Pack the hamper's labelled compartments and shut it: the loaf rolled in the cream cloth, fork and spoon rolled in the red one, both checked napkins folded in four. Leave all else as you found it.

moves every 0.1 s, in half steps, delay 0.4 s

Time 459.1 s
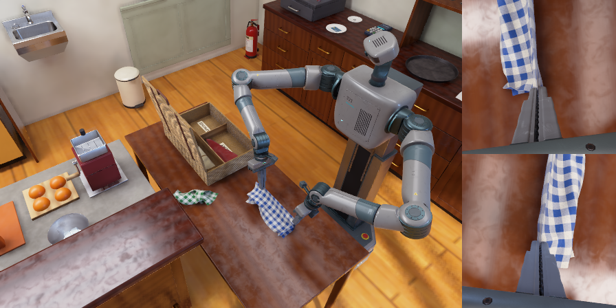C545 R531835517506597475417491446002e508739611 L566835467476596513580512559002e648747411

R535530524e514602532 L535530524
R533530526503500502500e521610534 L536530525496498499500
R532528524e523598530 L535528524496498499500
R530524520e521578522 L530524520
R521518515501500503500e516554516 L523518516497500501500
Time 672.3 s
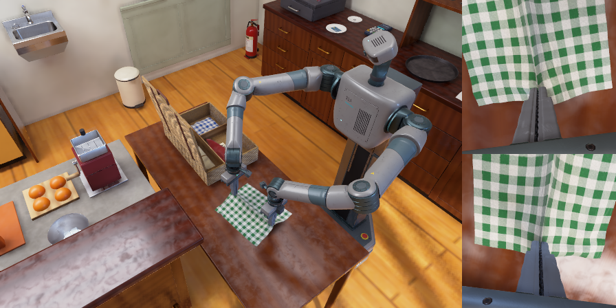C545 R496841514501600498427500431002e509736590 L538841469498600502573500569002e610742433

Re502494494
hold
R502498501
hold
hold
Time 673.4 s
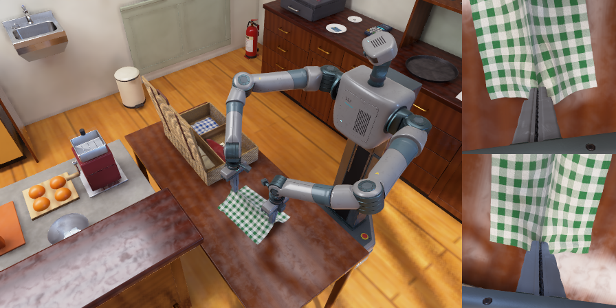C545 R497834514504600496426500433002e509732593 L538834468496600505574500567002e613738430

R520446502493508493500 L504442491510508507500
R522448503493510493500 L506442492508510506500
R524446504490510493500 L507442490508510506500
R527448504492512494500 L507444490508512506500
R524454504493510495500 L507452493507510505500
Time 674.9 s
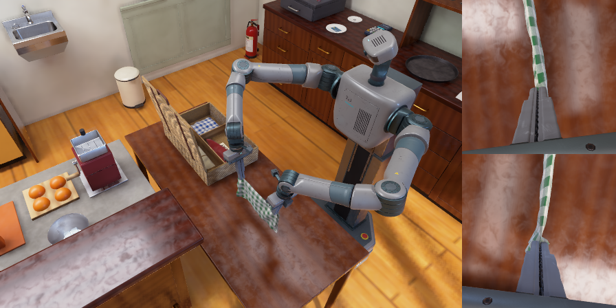C545 R504813515512598483417500443002e508723608 L539811464489598517583499556002e625729421

hold
hold
hold
hold
hold
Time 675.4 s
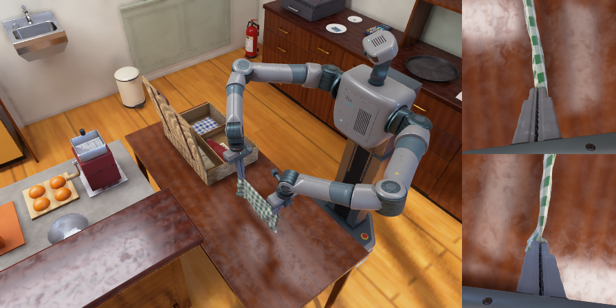C545 R504813515512598483418500443002e508723608 L539811464489598517583499556002e625729421

hold
hold
hold
hold
hold
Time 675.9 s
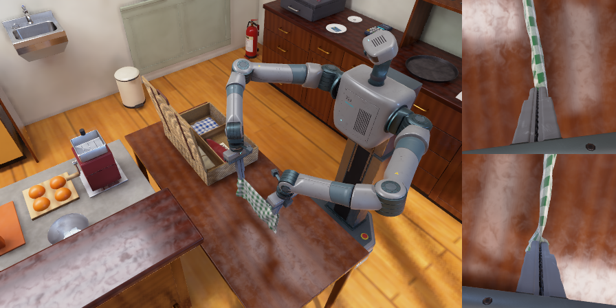C545 R504813515512598483418500443002e508723608 L539811464489598517583499556002e625729421

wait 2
R508506503 L508506503
R514516507 L515516506
R524528511 L524530511
R530534513e499512504 L530536513
R533538516 L534540518e509516494
R535538519 L535540519e513516492
R537536521 L537538521
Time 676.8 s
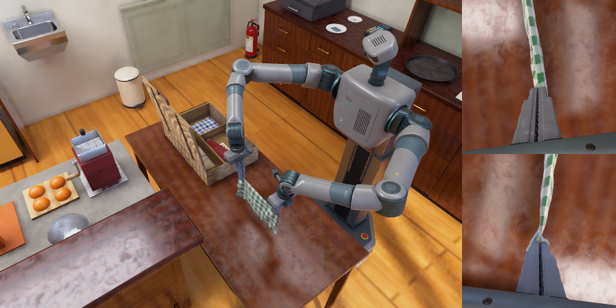C545 R506815516512598483418500443002e508723608 L540813465489598517583500556002e625729421

R537536523 L538538522
R539534524 L538538522
R537534523 L537538523
R537534523 L537538523
R537536523 L537538523
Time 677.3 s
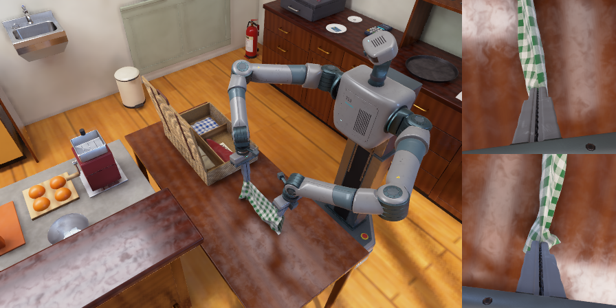C545 R512823519512598483418500443002e508726610 L547821468489598517583500556002e628733419

R536536525 L536536525
R536536525 L536538525
R536536525e499516504 L536538525
R538536526 L536538525
R536534525 L538536526
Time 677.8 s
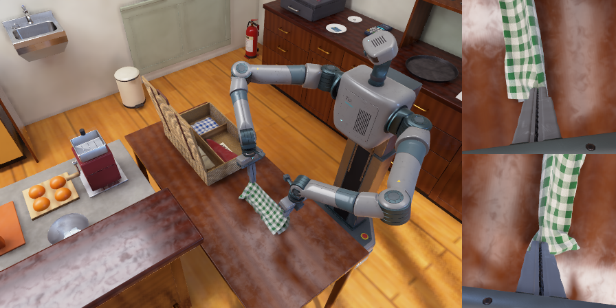C545 R520831524512598483418500443002e508729613 L555830473489598517583500557002e630737418

R538534526 L539536524
R539532524 L539536524
R541532526 L539534524e507520497
R540532527e503534514 L540534527e503520499
R538530526e502546521 L538532526
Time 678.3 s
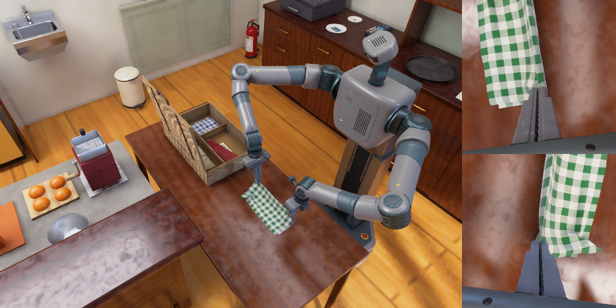C545 R527839529512598483417500444002e508733615 L562838479489598517583500556002e632742417

R531524522 L531528522
R525518517 L525520517
R516510509
L509504504
hold
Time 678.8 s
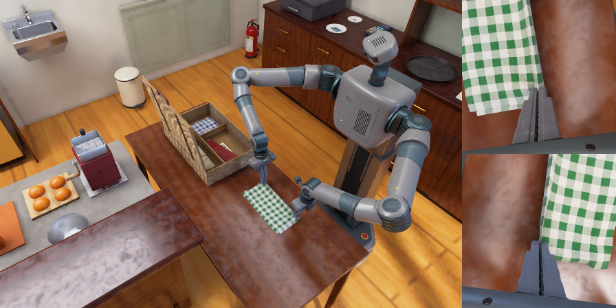C545 R535846535512598483418500443002e508739618 L570846484489598517582500557002e633746417

hold
hold
R507500505499500502510 L508500503499500502510
R512502508499500502511 L513502506499500502512
R516502511 L516502509
R516500511500500500503e502516511 L516502511500500500515
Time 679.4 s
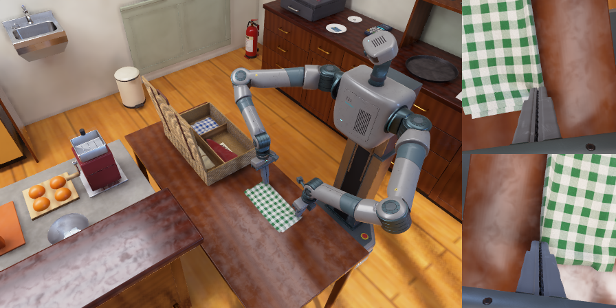C545 R537848536512598483417500443002e508743620 L572848485489598517583500556002e634749417

R518500510 L516502511
R516500511500500500503 L518502512500500500518
R516500511 L518500512
R518500510500500500503 L519500511500500500503
R519498511 L518498510
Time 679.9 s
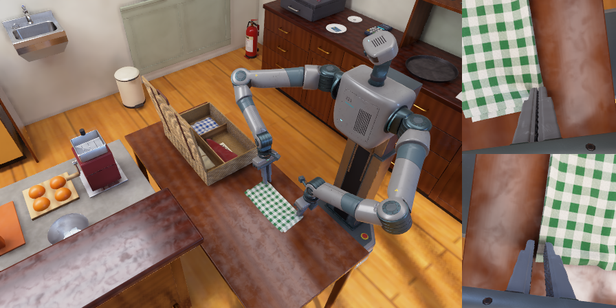C545 R540849538511598483418500443016e508744621 L575849487488598517583500556007e634749417

R518498510e502514511 L516498511
L512498508
hold
R503500502
hold
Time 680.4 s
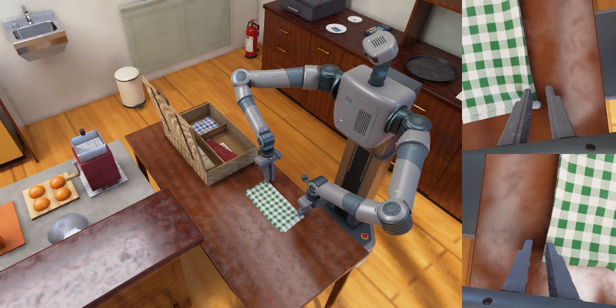C545 R543849540511598483417500444022e509746623 L578849489488598517582500557023e635751416

hold
hold
R502482501502500501505 L503484499498500499504
R502466501503498502510 L501466498497498498510
R500444500505492506500 L497444493493494495500e484452501
R501432498509486508503 L491430489492488494500
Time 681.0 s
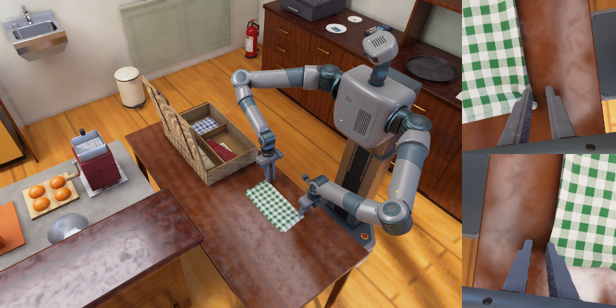C545 R544849541511598483418500443022e509747624 L579849490488598517582500557023e635751416

R496424495510480510500 L481426482492484494500
R491428492510476510500 L471428475493480493505
R485436487510474507500 L458436469493478493500
R481442482510474507504 L451442466495478494500
R478450480510474507500e499454456 L445450464493480495500
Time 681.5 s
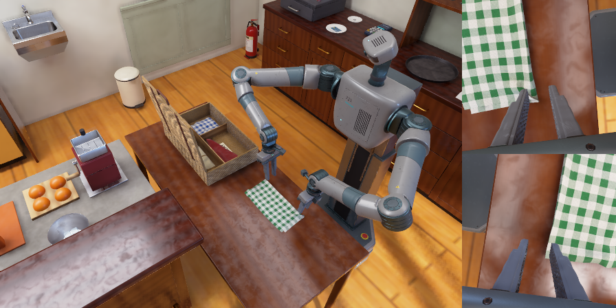C545 R544840541509599487420499439035e508742623 L578840488490599513580500560033e633745417

R478458480507478507500e500456461 L444458461493482495503
R480468484505482506500e500470471 L451468466495486497500
R485478487504488505500 L462478474497488498500
R491488492503492502500 L479488485
R498494496 L492494494
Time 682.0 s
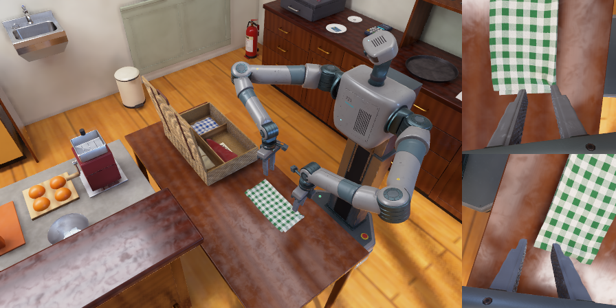C545 R540827537505600495433500425039e508732616 L568827481493600507570500572041e629735418

hold
hold
hold
R503498502501492503503 L497500498500492500500
R505500503499484504500 L492500494498484499503
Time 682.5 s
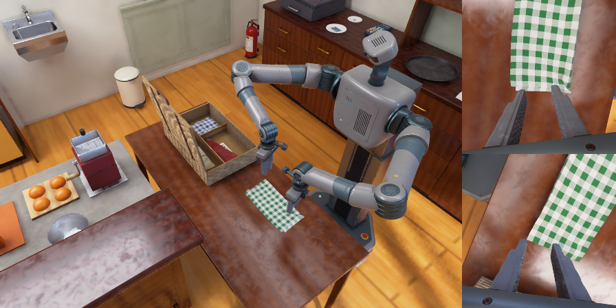C545 R537824535503600498439500421039e508727611 L561824477495600505565500576041e626732420

R508500506501474506500 L487500491499472497500
R511500505502468508500 L482500490499464497500e482496512
R514500505503462509500 L480500491499458497500e482496512
R513500502503460509504 L477500491498458499500e482498512
R513502499503460509500 L478502492498458499500
R514502497503460509500 L479502495498458499504
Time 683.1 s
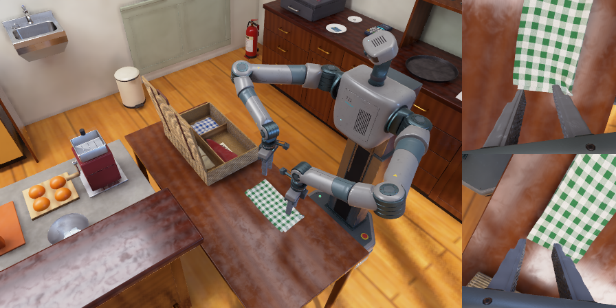C545 R537824535501600498448499415042e508727611 L560824476495600504556499583044e625732421

R515504496503460509500e503492463 L480504498499456497500
R515504493503460509503 L478504500499456497504
R516504491503460509500 L480504501499456497500
R514506490503460509500 L481506504499458497500
R514506487503458509500 L479506505498458499500
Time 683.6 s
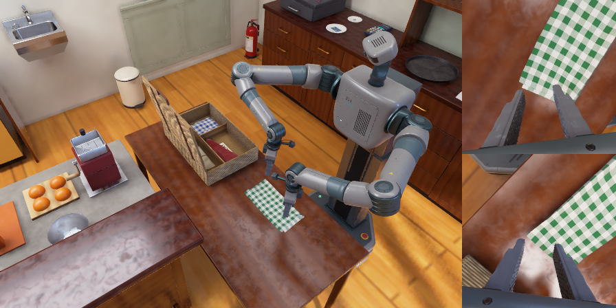C545 R540825535494600500475498403046e508726606 L554825474496600502528499596048e622731423

R515508486500458510500 L477506509498456499500
R519510479499458509500 L475508515498456499500
R523512474497458508500e505504465 L474510521499458497500
R526514467498458506500e506504456 L471514528501458498500
R526516462498458506500e507508454 L467518533500458500500
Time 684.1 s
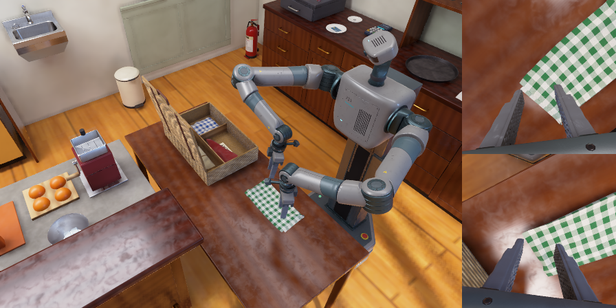C545 R542826533487599499505500400049e509725599 L550826475498600501496499600049e617733426

R530520457498458506500e509514448 L465520537500458500500
R531524456497458508500e510516446 L464524541500458500500
R532530454498462506500e511522445 L465528544500462500500
R533536452497468505500e514530444 L470538547500468500500
R530548453498478503500e514542444 L473548549500478500500e460536548
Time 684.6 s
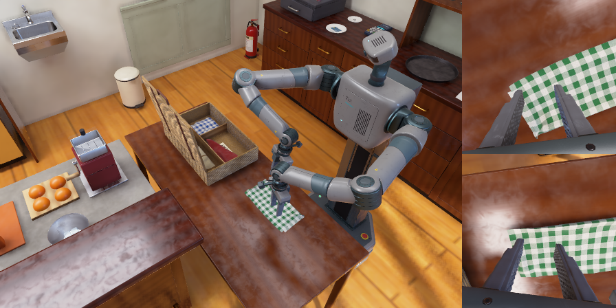C545 R547830527483598493536500407049e510725590 L543829480499600500464500593049e611735432

R526554452499486502500 L477554547500486500500
R520550458500492500500 L483550542500492500500
R514540469 L490542532
R510522482 L495522518
R506510492
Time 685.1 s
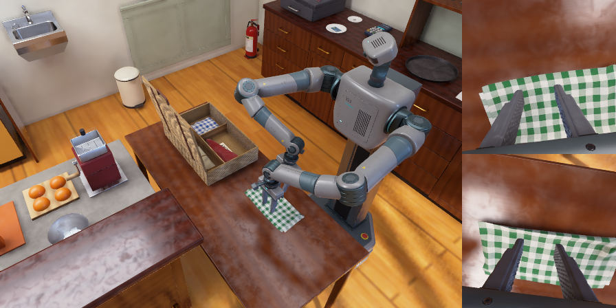C545 R553838516481597487557500418049e512731578 L536837490500600500443500582049e602741441

hold
hold
R502498501
hold
R502500501 L502502501
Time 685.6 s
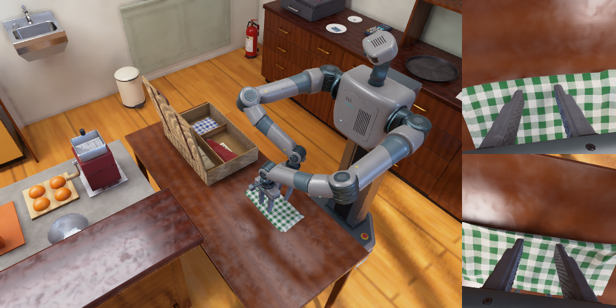C545 R555844511482597487559500419049e515737571 L534844495501600500441500581049e597746447

R502504501500498500500 L502508501
R502510501 L502514501
R500516500 L502522501
R500518500 L502524501
R500516500 L503520499
R502510501e501506498 L503512499
Re501502498
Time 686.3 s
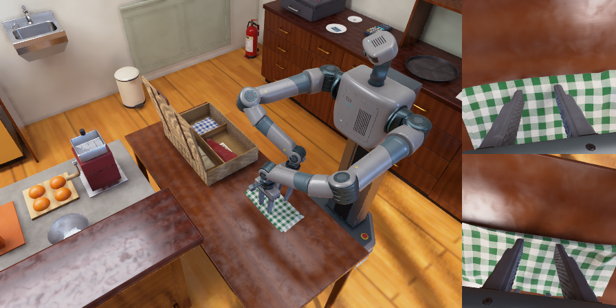C545 R555845511482597487560500420049e515738572 L533845495501600500441500581049e597747447

hold
hold
hold
hold
L502500501
